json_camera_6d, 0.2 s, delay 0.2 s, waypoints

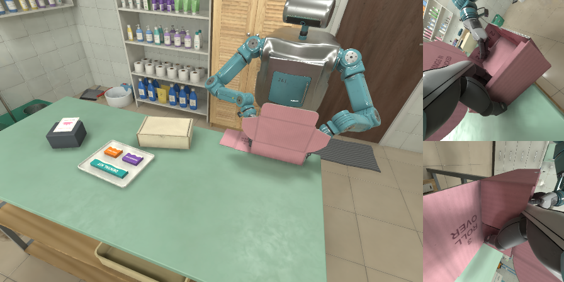R 197 18 1042, -32 93 -16, 95 32 -8, 0, tips 16 37 124, 21 50 125, 4 48 122. L 396 58 987, -15 87 47, 95 27 -18, 40, tips 16 -19 125, 21 -74 125, 4 -73 125. Base. Camera 1465, 3 -78 -63
{"right": {"position": [0.197, 0.018, 1.042], "rotation": [0.022, 0.176, 0.984, 0.946, 0.315, -0.078], "gripper": 0.000, "thumb": [0.016, 0.037, 0.124], "index": [0.021, 0.050, 0.125], "middle": [0.004, 0.048, 0.122]}, "left": {"position": [0.396, 0.058, 0.987], "rotation": [0.285, -0.419, 0.862, 0.947, 0.265, -0.184], "gripper": 0.040, "thumb": [0.016, -0.019, 0.125], "index": [0.021, -0.074, 0.125], "middle": [0.004, -0.073, 0.125]}, "base": [0.000, 0.000, 0.000]}

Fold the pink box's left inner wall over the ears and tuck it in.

{"right": {"position": [0.194, 0.015, 1.038], "rotation": [0.128, 0.131, 0.983, 0.943, 0.290, -0.161], "gripper": 0.000, "thumb": [0.016, 0.035, 0.124], "index": [0.021, 0.051, 0.125], "middle": [0.004, 0.049, 0.122]}, "left": {"position": [0.405, 0.064, 0.983], "rotation": [0.289, -0.417, 0.862, 0.939, 0.300, -0.170], "gripper": 0.011, "thumb": [0.017, -0.044, 0.118], "index": [0.021, -0.058, 0.122], "middle": [0.004, -0.066, 0.123]}, "base": [0.000, 0.000, 0.000]}
